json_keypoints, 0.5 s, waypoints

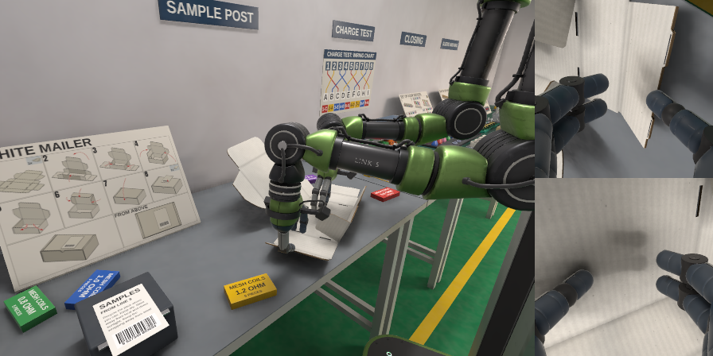R 422 -21 33, 0 44 -90, -2 90 44, 52, tips 0 -34 145, 12 34 147, -12 34 147. L 415 215 75, 1 -53 -85, -1 85 -53, 31, tips 0 28 147, 12 -21 147, -12 -21 147. Base. Camera 223 739 432, 41 -83 -37, -89 -45 0
{"right": {"points": [422.5, -73.9, 141.3, 423.1, -53.5, 17.8, 421.4, 10.8, 49.1], "thumb": [0.0, -34.2, 144.9], "index": [11.5, 34.5, 146.8], "middle": [-11.5, 34.3, 146.8]}, "left": {"points": [413.1, 278.1, 177.1, 414.4, 236.4, 61.7, 415.1, 192.8, 88.9], "thumb": [0.0, 27.6, 146.8], "index": [11.5, -20.8, 146.8], "middle": [-11.5, -21.0, 146.8]}, "base": [0.0, 0.0, 0.000]}

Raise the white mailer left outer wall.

{"right": {"points": [421.0, -77.8, 125.9, 421.0, -65.5, -3.2, 418.8, 21.3, 42.3], "thumb": [0.0, -61.1, 145.7], "index": [11.5, 34.8, 146.8], "middle": [-11.5, 34.7, 146.8]}, "left": {"points": [415.3, 210.7, 198.0, 415.6, 179.0, 80.9, 416.0, 146.0, 95.3], "thumb": [0.0, 12.9, 143.8], "index": [11.5, -20.2, 146.7], "middle": [-11.5, -21.2, 146.8]}, "base": [0.0, -0.2, -0.001]}
